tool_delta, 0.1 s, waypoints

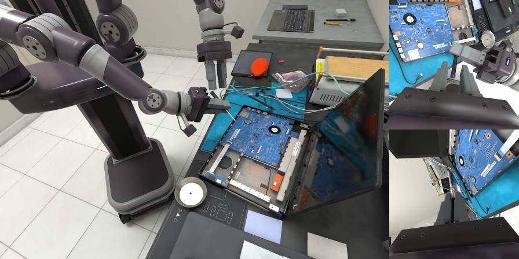R 51 412 469, 89 38 25, -39 92 -2, 9. L 33 366 522, 3 84 -54, -82 -28 -49, 29. Camera 1291, -7 73 68, 99 10 0

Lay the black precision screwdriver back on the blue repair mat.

R499500502500500500491 L498500508500500500500
